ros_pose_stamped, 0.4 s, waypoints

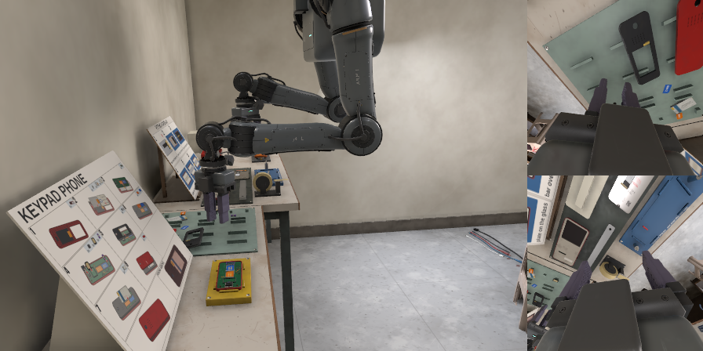R 284 -242 975, 0 0 -100, -71 -71 0, 94. L 366 238 858, 0 1 -100, 83 -55 0, 30. Base. Camera 264 1272 1213, -2 -97 -24, -100 3 -5
right_pose: {position: {x: 0.2844, y: -0.2416, z: 0.9754}, orientation: {x: 0.924, y: -0.383, z: 0.001, w: 0.001}}
right_gripper: {position: 0.0940}
left_pose: {position: {x: 0.3665, y: 0.2382, z: 0.8577}, orientation: {x: -0.882, y: -0.472, z: -0.003, w: 0.004}}
left_gripper: {position: 0.0296}
base: {forward: 0.0000, left: 0.0000, turn_left: 0.000}

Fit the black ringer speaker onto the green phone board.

right_pose: {position: {x: 0.2844, y: -0.2418, z: 0.9755}, orientation: {x: 0.924, y: -0.383, z: 0.001, w: 0.001}}
left_pose: {position: {x: 0.3859, y: 0.1033, z: 0.8558}, orientation: {x: -0.757, y: -0.654, z: 0.001, w: 0.000}}
base: {forward: -0.0001, left: 0.0000, turn_left: 0.000}
